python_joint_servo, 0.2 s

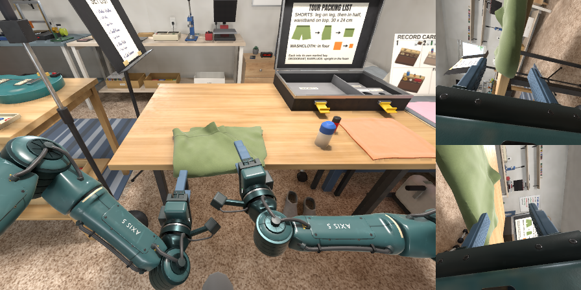R joints 55 36 -91 125 -36 -78 -5, 491 -57 857, 98 19 1, -3 10 99, 68. L joints 81 18 -136 118 -20 -110 39, 464 91 775, 100 0 -1, -1 -1 -100, 72. Torso joints 247. Base. Head 0 38. Camera 116 0 1188, 79 0 -62, 0 -100 0
right.servo_j([0.969, 0.633, -1.585, 2.177, -0.625, -1.361, -0.080])
right.gripper.move(0.068)
left.servo_j([1.419, 0.313, -2.373, 2.060, -0.348, -1.923, 0.689])
left.gripper.move(0.072)
torso.move(0.247)
base.move(0.000, 0.000, 0.000)
head.move(0.000, 0.663)

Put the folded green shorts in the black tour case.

right.servo_j([0.930, 0.611, -1.601, 2.199, -0.607, -1.508, -0.039])
left.servo_j([1.416, 0.312, -2.374, 2.056, -0.350, -1.923, 0.690])
torso.move(0.249)
head.move(0.002, 0.662)
